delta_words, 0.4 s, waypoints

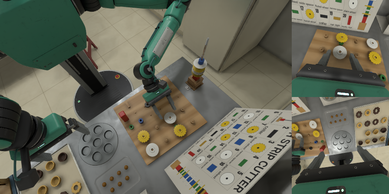R -276 410 66, 0 100 0, -82 0 -58, 110. L 11 643 231, 40 67 -62, -84 0 -55, 63. Camera 1457, -11 90 43, 99 13 0

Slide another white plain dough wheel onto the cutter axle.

R right 0 L right 12 down 21 near 19 tipaway 0
